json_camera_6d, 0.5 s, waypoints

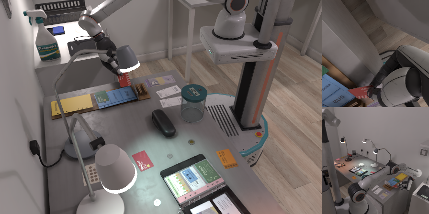R -208 -171 1352, 66 73 -20, -10 35 93, 0, tips 21 57 176, 23 74 178, 9 64 89, -14 61 79, -31 59 72. Base. Camera 809, -1 -75 -66
{"arm": {"position": [-0.208, -0.171, 1.352], "rotation": [-0.747, 0.595, -0.298, -0.096, 0.347, 0.933], "gripper": 0.000, "thumb": [0.021, 0.057, 0.176], "index": [0.023, 0.074, 0.178], "middle": [0.009, 0.064, 0.089], "ring": [-0.014, 0.061, 0.079], "little": [-0.031, 0.059, 0.072]}, "base": [0.000, 0.000, 0.000]}

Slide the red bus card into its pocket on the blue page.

{"arm": {"position": [-0.201, -0.166, 1.357], "rotation": [-0.747, 0.592, -0.302, -0.102, 0.348, 0.932], "gripper": 0.000, "thumb": [0.022, 0.066, 0.173], "index": [0.025, 0.065, 0.175], "middle": [0.009, 0.064, 0.089], "ring": [-0.015, 0.061, 0.079], "little": [-0.031, 0.059, 0.072]}, "base": [0.000, 0.000, 0.000]}
